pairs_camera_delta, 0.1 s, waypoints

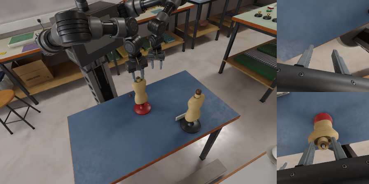R 0 -79 835, 11 70 71, -90 37 -22, 41. L 131 -177 1045, 11 70 71, -96 -12 27, 48. Base. Camera 809, -11 -70 -71

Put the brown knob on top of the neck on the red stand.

R: position x=-22 y=-10 z=-32 rotation rx=+0.4 ry=+0.4 rz=+0.3 | L: position x=-39 y=+21 z=-3 rotation rx=-2.3 ry=-14.6 rz=-14.7 grip=-6 | base forward=-1 left=+0 turn_left=+0.0
